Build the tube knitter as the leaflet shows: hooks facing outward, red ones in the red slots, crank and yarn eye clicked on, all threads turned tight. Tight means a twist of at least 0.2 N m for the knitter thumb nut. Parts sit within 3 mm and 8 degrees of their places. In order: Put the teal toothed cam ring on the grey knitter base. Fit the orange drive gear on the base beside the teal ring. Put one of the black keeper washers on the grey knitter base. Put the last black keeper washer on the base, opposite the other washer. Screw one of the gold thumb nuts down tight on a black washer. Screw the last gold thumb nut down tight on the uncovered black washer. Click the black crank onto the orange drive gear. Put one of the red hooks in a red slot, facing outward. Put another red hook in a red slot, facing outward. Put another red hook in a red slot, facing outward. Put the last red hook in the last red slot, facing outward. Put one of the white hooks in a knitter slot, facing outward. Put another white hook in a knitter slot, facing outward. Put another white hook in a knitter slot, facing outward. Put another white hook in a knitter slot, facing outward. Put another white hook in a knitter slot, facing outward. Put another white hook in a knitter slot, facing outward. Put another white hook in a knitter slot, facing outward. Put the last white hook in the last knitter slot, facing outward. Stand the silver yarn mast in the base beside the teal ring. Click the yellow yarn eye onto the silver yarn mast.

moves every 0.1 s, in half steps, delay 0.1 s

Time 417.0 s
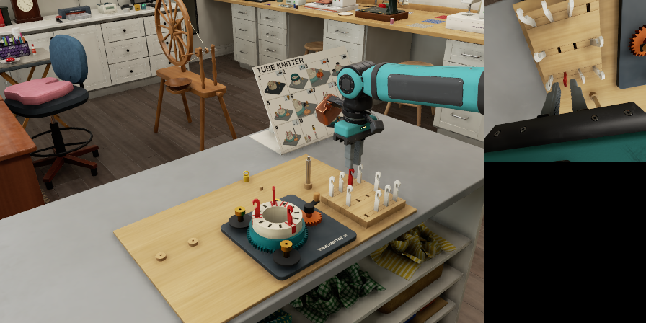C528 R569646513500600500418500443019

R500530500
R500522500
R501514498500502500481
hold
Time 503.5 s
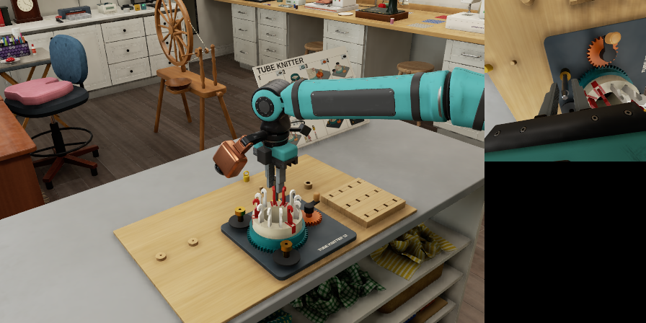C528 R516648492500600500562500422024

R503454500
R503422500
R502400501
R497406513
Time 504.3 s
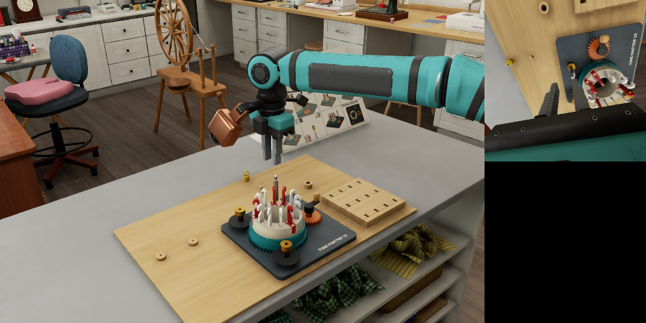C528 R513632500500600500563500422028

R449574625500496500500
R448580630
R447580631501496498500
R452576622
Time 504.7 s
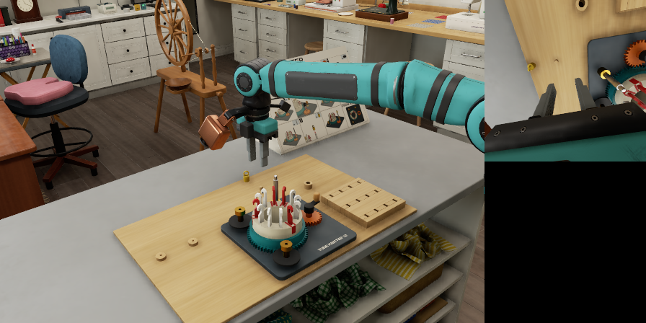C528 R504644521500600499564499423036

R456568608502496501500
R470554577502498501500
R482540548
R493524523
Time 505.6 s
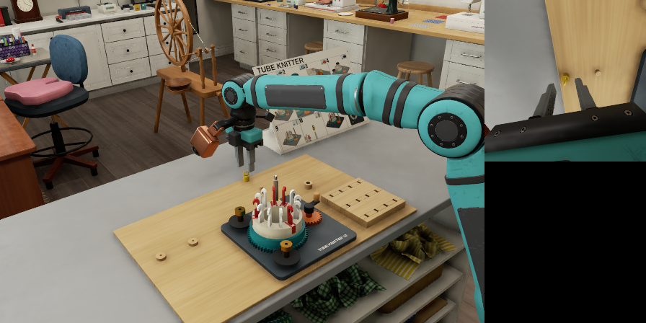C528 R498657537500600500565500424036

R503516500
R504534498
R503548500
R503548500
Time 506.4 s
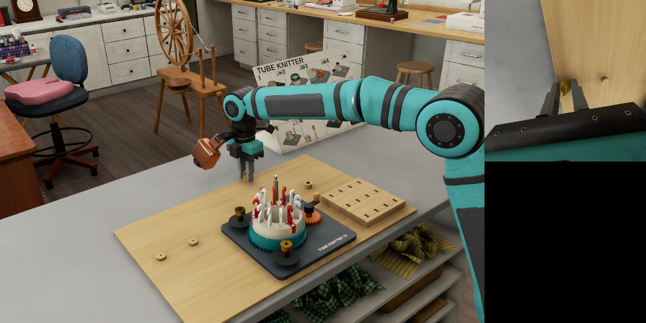C528 R498666537500600500565500424016

hold
R501498498
R504488495500498500500
R506474487500496500500
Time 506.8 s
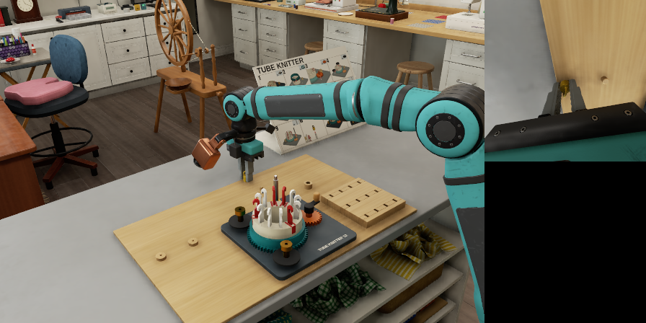C528 R498666537500600500565500424016

R517452462500488500500
R529432433500480500500
R542416404500472500500
R552408386500466500500
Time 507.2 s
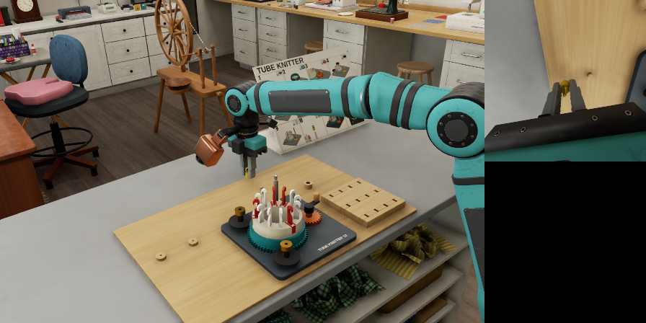C528 R501657528500600500572500430016

R557406377499464502500
R555410376499464502500
R552418383498466499500
R545428396498470499500
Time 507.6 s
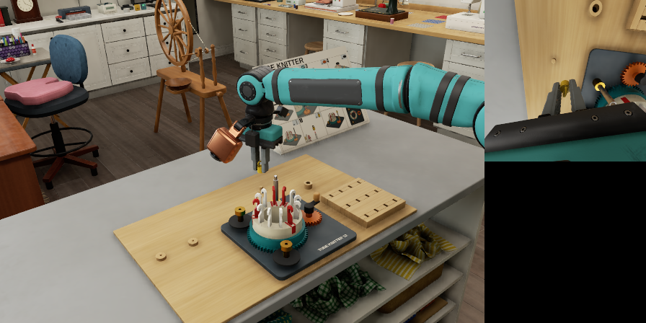C528 R510642508499600501584501446016

R541444411498474499500
R535458424499478502500
R526480443500482500500
R517498462500488500500
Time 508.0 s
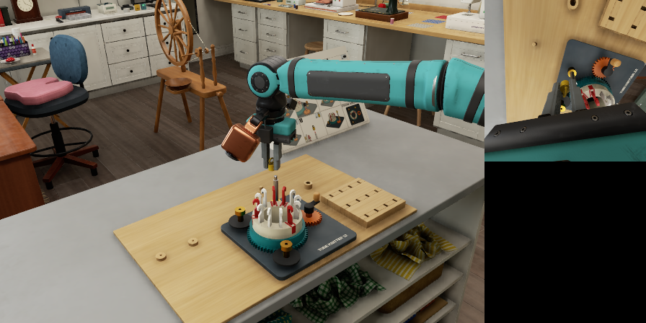C528 R516635495500600500591501458016

R510506479
hold
hold
hold
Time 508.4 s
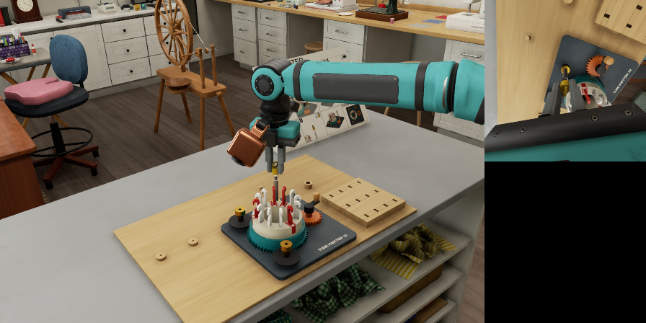C528 R517636492500600500592500461016

hold
hold
hold
R503498500
hold
R504498501
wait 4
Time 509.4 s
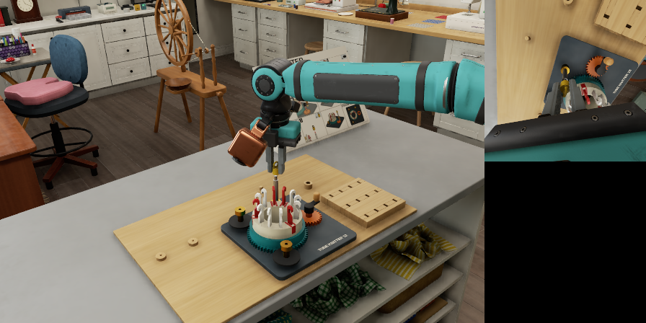C528 R517636492500600500592500461016

R500502497
R498508496
R498516496500498500500
R500524497
R501528498
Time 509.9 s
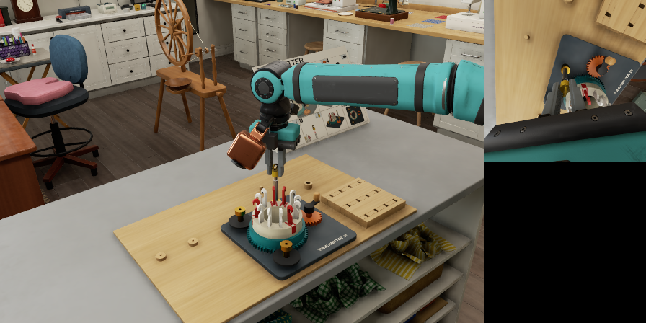C528 R517638492500600500592500461016

R503528500
R503524500
R502526501
R500526500
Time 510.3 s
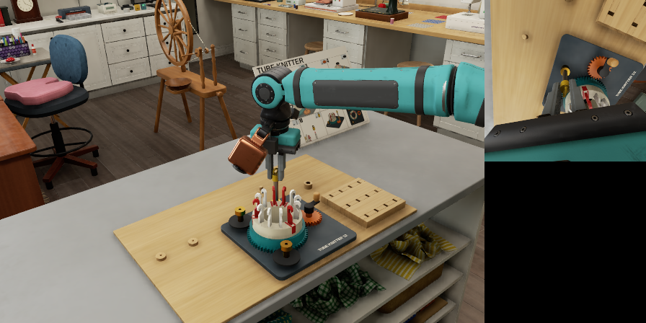C528 R517640492500600501592501462016

R500524500
R500512500
R500500500
R501490498
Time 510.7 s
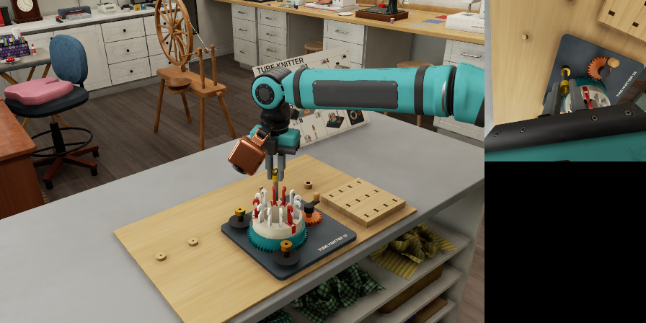C528 R517640492500600500592500462016

R501482498
hold
R504484498
hold
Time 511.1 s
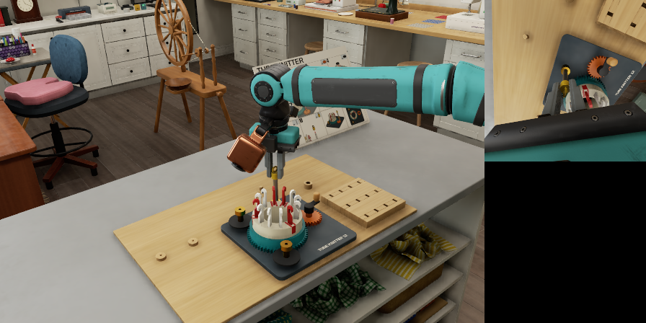C528 R516639492500600500592500462016

hold
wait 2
R501506498
R501514498
R501516498
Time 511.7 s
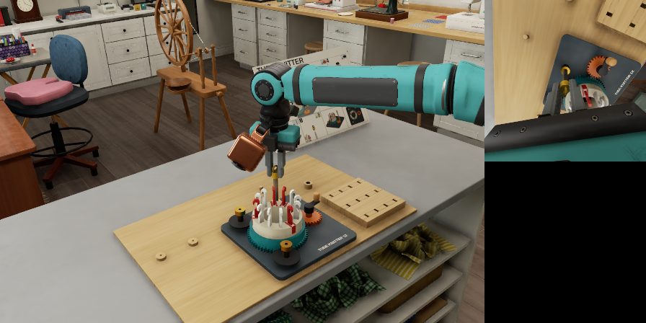C528 R517639492500600500592500462016

R503512500500500500514
hold
hold
hold
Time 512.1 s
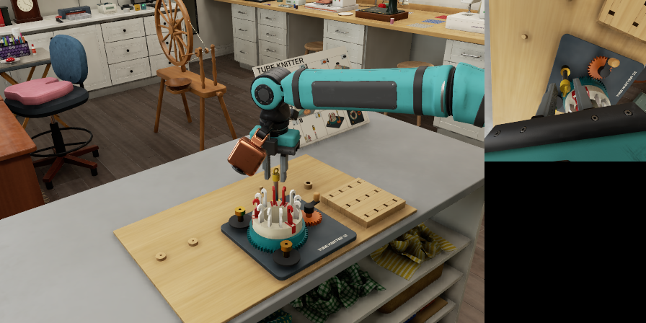C528 R517641492500600500592500462030

R501494498
R501478498
R501454498
R503416500
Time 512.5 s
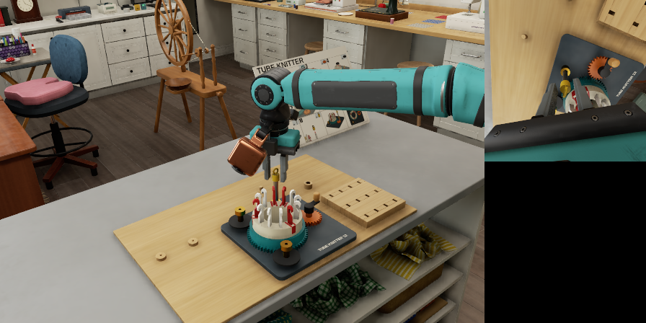C528 R516639492500600500592500462030

R503382500
R503358500
R503354503
R504374514
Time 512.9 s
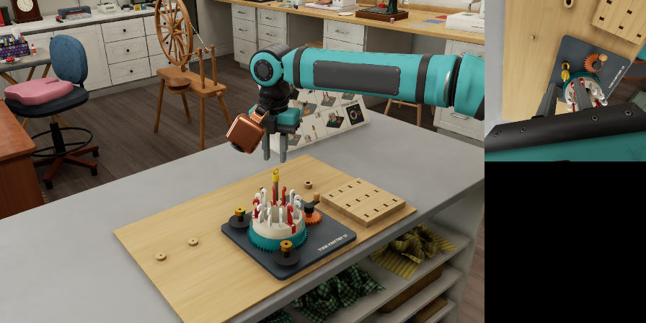C528 R516618492500600500592500462030

R505402531500500500540
R504444559500500500540
R505480579500500500540
R505506576500500500522
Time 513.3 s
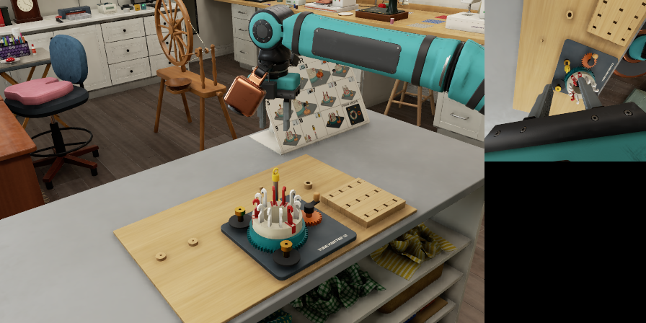C528 R517606498500600500592500462069

R505516555
R505512528
hold
hold
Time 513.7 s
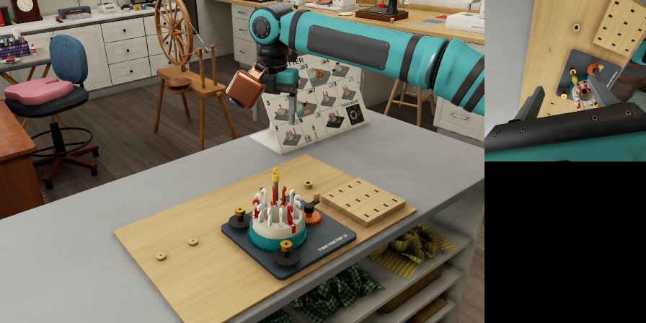C528 R517609507500600500592500462080

hold
hold
hold
hold
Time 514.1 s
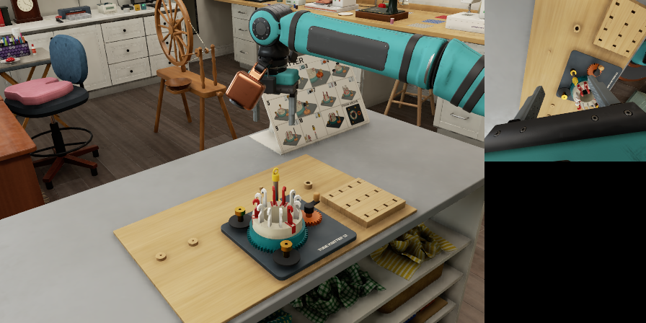C528 R517609507500600500592500462080

hold
hold
hold
hold
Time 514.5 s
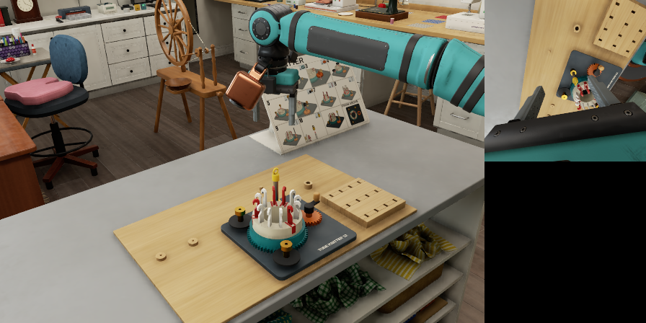C528 R517609507500600500592500462080

done
